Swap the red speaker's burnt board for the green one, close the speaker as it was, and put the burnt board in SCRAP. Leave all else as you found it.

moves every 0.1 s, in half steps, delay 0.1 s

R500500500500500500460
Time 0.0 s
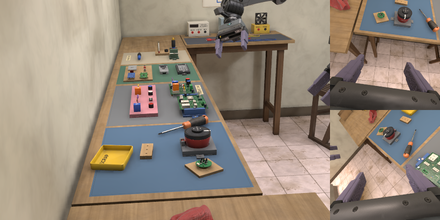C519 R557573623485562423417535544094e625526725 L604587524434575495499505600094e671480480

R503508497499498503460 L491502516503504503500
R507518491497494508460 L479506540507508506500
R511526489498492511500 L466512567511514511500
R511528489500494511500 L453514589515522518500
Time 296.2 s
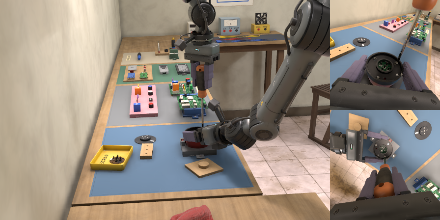C519 R524583548501600502435499576033e510479610 L520619543451531582586499551081e576528457

R499500498501554502500
R500500500500542500500
R500500500500540500500
R500500500500538500500
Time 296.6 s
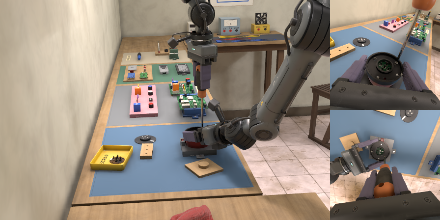C519 R524583548501600502468499595033e511482611 L520619543451531582586499551081e576528457

R500500500500544500500
R499500503500572500500
R500500500500600500500e504510509
R500500500500614500500e502504506
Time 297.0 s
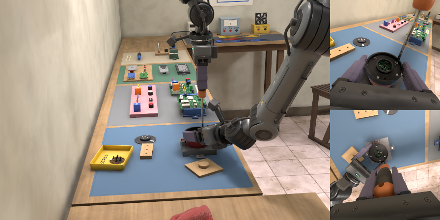C519 R524583548501600501531499595033e512485613 L520619543451531582586499551081e576528457

R498498501500618500500e500502506
R501500502500618500500e501504508
R500500500500618500500e504510509
R500500500502618499500e502506506
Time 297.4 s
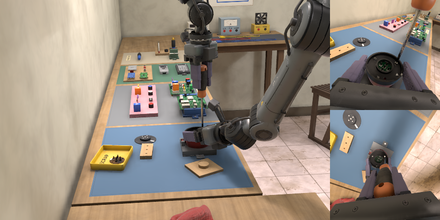C519 R524583548501600499589499545033e513487615 L520619543451531582586499551081e576529457

R500500500502618499500e502504506
R500498500500618500500e500500506
R501500502500618500500
R500500500500618500500e502504506
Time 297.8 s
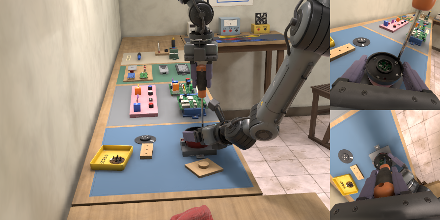C519 R524583548501600499591499459033e513488616 L520619543451531582586499551081e576529457

R502500499500610500500
R499498498500568500500e501504504
R501500502500524500500
R498498501500504500500
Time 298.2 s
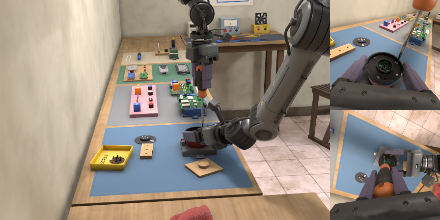C519 R524583548500600498558499419033e514489617 L520619543451531582586499551081e576529457

R500500500
R500502500
R500508500
R500516500500492500500
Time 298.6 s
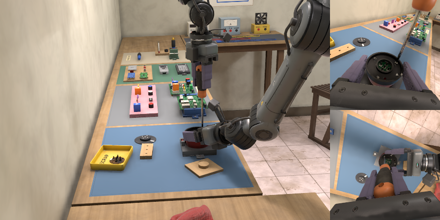C519 R524585548500600499558499419033e514489617 L520619543451531582586499551081e576528457

R502512499500450500500
R502506499498406501500
R502508499497386499500e486468486
R502508499499380498500e486462480
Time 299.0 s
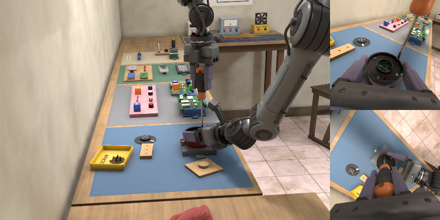C519 R524585548501600499593498464033e512485614 L520619543451531582586499551081e576528457

R502508499498380501500e489466477
R502508499498380501500e489466478
R502508499498380501500e491466471
R502508499500380500500
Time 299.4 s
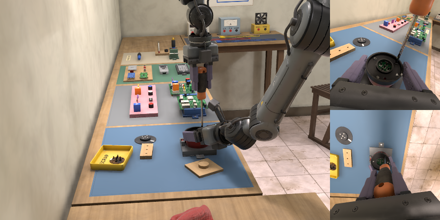C519 R524585548502600500580498560033e510476609 L520619543451531582586499551081e576528457

R504508499500382500500
R503508501497382499500
R503508501497380499500e498478479
R504508500500380500500e500488483
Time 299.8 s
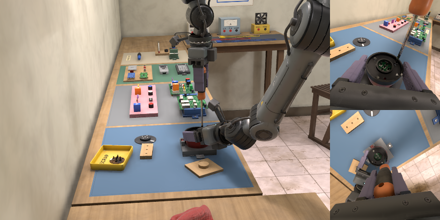C519 R524585548501600501504499600033e509469603 L520619543451531582586499551081e576528457

R504508500500380500500e501498491
R503508501499380498500e501506502
R503508501499380498500e500498496
R503508501500380500500e500494494
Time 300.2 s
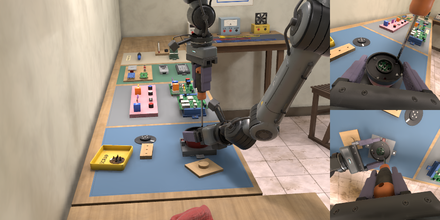C519 R524585548500600502432499574033e509468601 L520619543451531582586499551081e576528457

R503508501498380501500e500488489
R501508502499380498500e500492494
R503508501500382500500e500488489
R503508501498386501500e500486489
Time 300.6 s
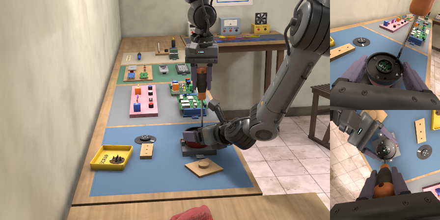C519 R524585548499600501400499494033e509465599 L520619543451531582586499551081e576529457

R501508502500414500500e500500500
R501508502500444500500
R501508502500458500500
R501508502500460500500
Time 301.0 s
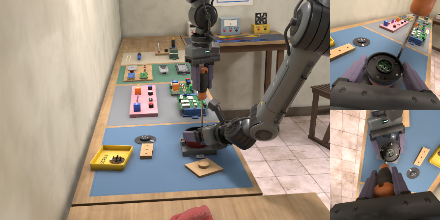C519 R524585548499600500416499446033e509463598 L520619543451531582586499551081e576528457

R501508502500462500500
R501508502500464500500e500502500
R501508502500474500500e500508504
hold
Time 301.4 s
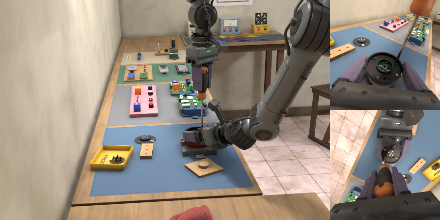C519 R524585548499600500432499427033e509462597 L520619543451531582586499551081e576529457

hold
R503498501e500504504
R503492501500508500500e497510520
R502490499500548500500e498530533
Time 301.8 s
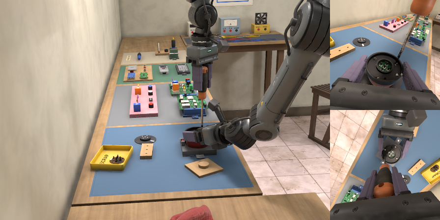C519 R525584548499600500430499428033e508463599 L520619543451531582586499551081e576529457

R500494500500594500500e500540534
R500498500500614500500
R497500499500616500500
R499500498500618500500
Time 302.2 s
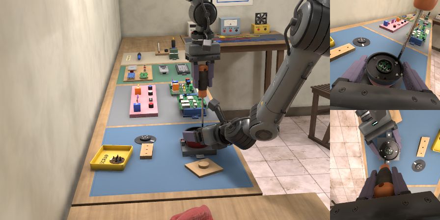C519 R525583548499600501400499498033e509472606 L520619543451531582586499551081e576528457

R499500498501618502500
R500500500500618500500
R500500500500618500500e507524512
R498500501502618499500
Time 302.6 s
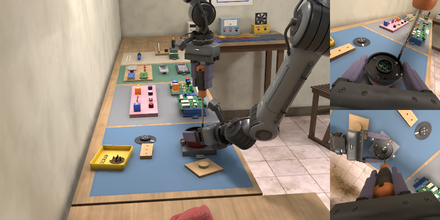C519 R524583548500600501436499577033e511480610 L520619543451531582586499551081e576528457

R499500498500618500500
R501502502500618500500e511532517
R498500501502618499500e506520510
R497500499502618499500e502508506
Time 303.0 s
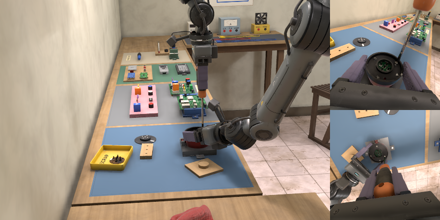C519 R524583548502600501520499598033e512486614 L520619543451531582586499551081e576528457

R500500500500618500500e500502506
R501500502500618500500e501502508
R501500502500618500500e501502508
R500500500500618500500
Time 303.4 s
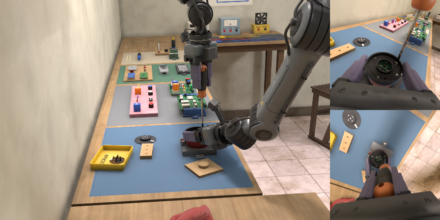C519 R524583548502600499589499546033e513486615 L520619543451531582586499551081e576528457

R500500500502618499500e502506506
R500500500502618499500e501502502
R500498500500618500500e499498503
R503500501500618500500
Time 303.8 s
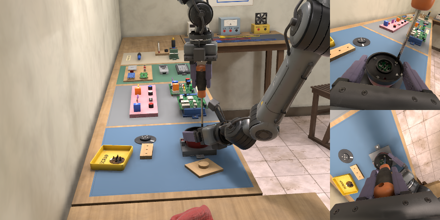C519 R524583548501600499591498459033e513488616 L520619543451531582586499551081e576529457

R500500500500610500500e510520509
R502510499500570500500
R500516500500516500500
R500512500500456500500
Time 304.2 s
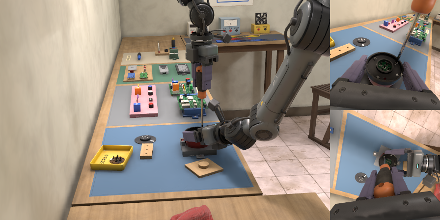C519 R524585548500600499563499423033e515491617 L520619543451531582586499551081e576528458

R500506500499410498500
R500506500497390499500e487470488
R502506499498386501500
R502506499498384501500
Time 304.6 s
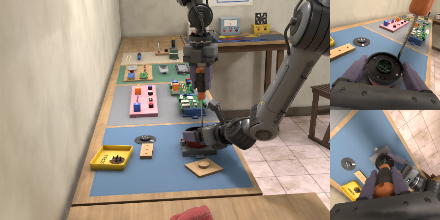C519 R524585548501600499598498481033e512485615 L520619543451531582586499551081e576528458

R502506499500384500500
R502506499500384500500
R502506499498384501500
R502506499497386499500
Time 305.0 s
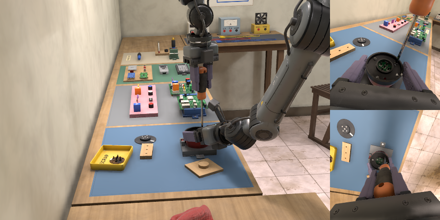C519 R524585548502600500571499570033e510479610 L520619543451531582586499551081e576528458

R502508499499386498500
R502508499500384500500e494466468
R504508500498384501500e495464470
R503508501498384501500e497478482
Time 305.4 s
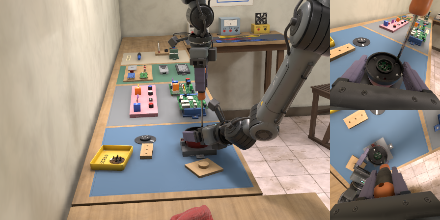C519 R524585548501600501494499600033e509471604 L520619543451531582586499551081e576528457

R503508501500384500500e499488487
R503508501499384498500e501498491
R503508501499384498500e501504497
R503508501500384500500e500500496
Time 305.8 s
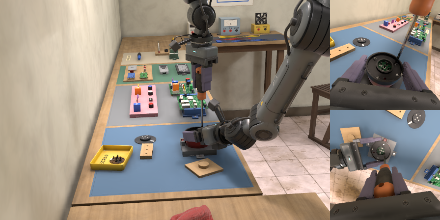C519 R524585548500600502427499568033e509469602 L520619543451531582586499551081e576529457

R503508501500386500500e500498496
R503508501499386498500e500500500
R501508502499384498500e500502504
R501508502497384499500e500502504
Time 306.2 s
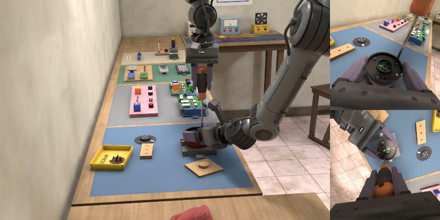C519 R524585548499600501401499490033e509468601 L520619543451531582586499551081e576528457

R503506501498392501500e499496503
R503496501500432500500e500500504
R502486499500480500500
R498472501500528500500
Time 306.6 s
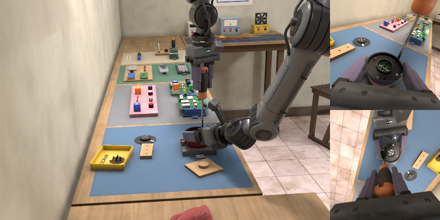C519 R525584548499600500417499444033e508467602 L520619543451531582586499551081e576528457

R498464501500560500500
R500462500500572500500
R501466504497572497500
R501490523477556492500
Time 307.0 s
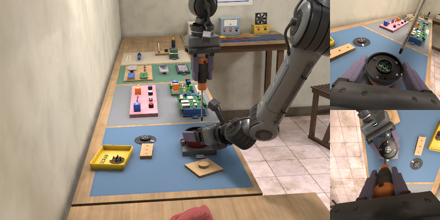C519 R525576548499600500400499490033e508467608 L520619543451531582586499551081e576528458

R500514545456538487500
R501522558445530485500
R498520556440528485500
R495522560439530487500
